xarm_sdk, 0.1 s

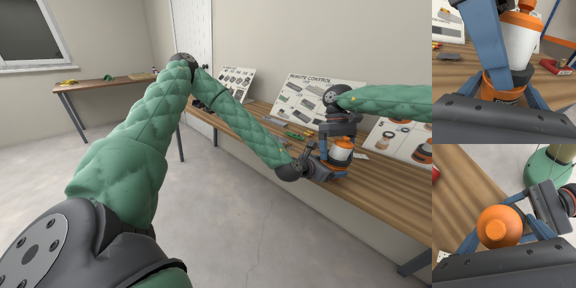R 756 37 86, -29 -35 -89, -77 63 0, 94. L 750 36 42, 84 -52 -17, -53 -85 0, 83. Base. Camera 129 63 426, 62 57 -54, 67 -74 -1
right.set_servo_cartesian([755.6, 37.4, 86.3, 179.7, -27.1, -129.2])
right.set_gripper_position(725)
left.set_servo_cartesian([750.3, 36.1, 42.1, 179.1, -80.4, -30.9])
left.set_gripper_position(643)
base.move(0.0, 0.0, 0.0)

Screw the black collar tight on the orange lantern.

right.set_servo_cartesian([755.6, 37.0, 84.3, 179.8, -26.9, -129.2])
left.set_servo_cartesian([750.4, 36.0, 41.9, 178.6, -80.3, -30.4])
left.set_gripper_position(567)
